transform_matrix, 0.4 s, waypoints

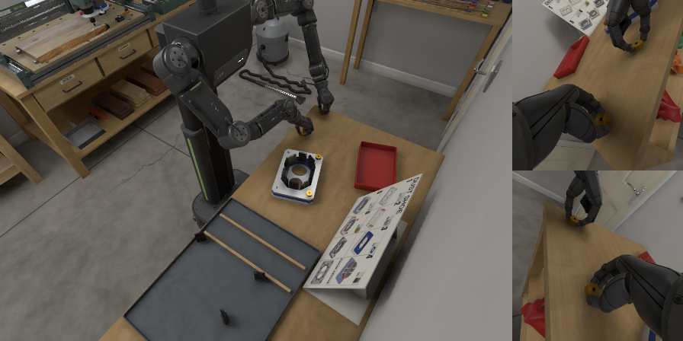R 345 193 867, 0 0 -100, 71 71 0, 17, tips 12 25 104, 20 55 105, 5 53 105, -9 36 47, -18 35 43. L 342 373 866, 0 0 -100, -86 50 0, 17, tips 13 -24 104, 20 -54 106, 5 -52 105, -9 -36 47, -18 -35 42. Base. Camera 823 -736 1873, -41 48 -78, 80 59 -5
right matrix: -0.707 0.707 0.003 0.345 0.707 0.707 0.001 0.193 -0.001 0.003 -1.000 0.867; gripper: 0.017; thumb: 0.012 0.025 0.104; index: 0.020 0.055 0.105; middle: 0.005 0.053 0.105; ring: -0.009 0.036 0.047; little: -0.018 0.035 0.043
left matrix: -0.503 -0.865 0.003 0.342 -0.865 0.503 0.000 0.373 -0.002 -0.002 -1.000 0.866; gripper: 0.017; thumb: 0.013 -0.024 0.104; index: 0.020 -0.054 0.106; middle: 0.005 -0.052 0.105; ring: -0.009 -0.036 0.047; little: -0.018 -0.035 0.042
base: 0.000 0.000 0.000

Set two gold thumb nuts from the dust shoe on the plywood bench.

right matrix: -0.707 0.707 0.003 0.345 0.707 0.707 0.000 0.194 -0.002 0.002 -1.000 0.875; gripper: 0.022; thumb: 0.012 0.021 0.104; index: 0.020 0.058 0.105; middle: 0.005 0.056 0.105
left matrix: -0.503 -0.865 0.002 0.342 -0.865 0.503 0.001 0.373 -0.001 -0.001 -1.000 0.874; gripper: 0.022; thumb: 0.012 -0.021 0.104; index: 0.019 -0.057 0.106; middle: 0.005 -0.055 0.105; ring: -0.009 -0.036 0.046
